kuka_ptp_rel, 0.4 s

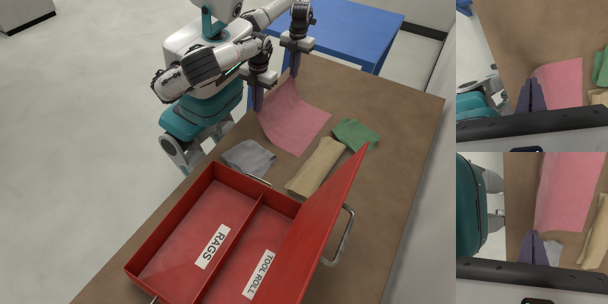R joints 134 17 -100 122 125 -74 9, 279 -24 124, 8 0 -100, 100 -4 8, 2. L joints 134 67 -104 138 117 -94 -22, 288 241 128, 8 -1 -100, 100 -4 8, 3. Torso joints 286. Base. Camera 704 -803 904, -38 53 -76, 81 59 1

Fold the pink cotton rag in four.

R: PTP_REL {A1 -3.49, A2 1.15, A3 -3.00, A4 -6.73, A5 -0.25, A6 -2.40, A7 -9.00}
R: GRIP(5.4)
L: PTP_REL {A1 -3.76, A2 -4.62, A3 -1.81, A4 -7.84, A5 -1.48, A6 0.46, A7 -2.47}
L: GRIP(5.5)
